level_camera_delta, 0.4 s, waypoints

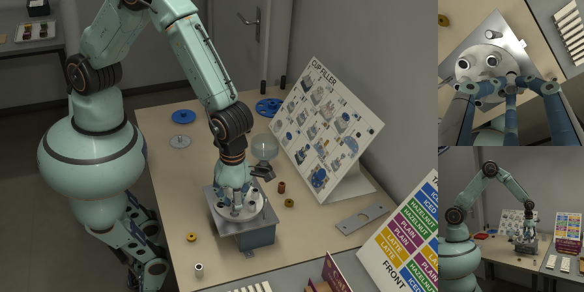R 27 776 746, 4 100 1, -77 3 -64, 16, tips 0 -16 146, 14 8 146, -13 7 146. Base. Camera 1727, -1 62 78, 100 2 0

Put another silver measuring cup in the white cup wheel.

R500512499500501500485t500512495i484491491m516491491 B500500500
